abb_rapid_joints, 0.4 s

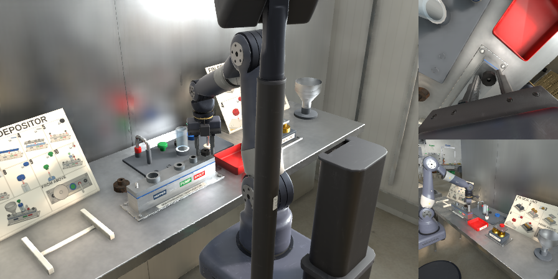R joints 14 17 100 0 63 -157, 413 -88 1002, -1 -1 -100, -60 -80 1, 38. Torso joints 497. Base. Camera -495 692 1647, 67 -59 -45, -67 -74 -2
MoveAbsJ [13.8,17.4,100.3,-0.5,62.5,-157.0], vmax, fine, tool0;
g_MoveTo 38.2;
Set_torso [497.0];
Set_base [0.0,0.0,0.0];

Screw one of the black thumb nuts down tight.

MoveAbsJ [13.9,17.5,100.2,-0.5,62.7,-157.2], vmax, fine, tool0;
g_MoveTo 19.2;
Set_base [0.0,0.1,0.0];
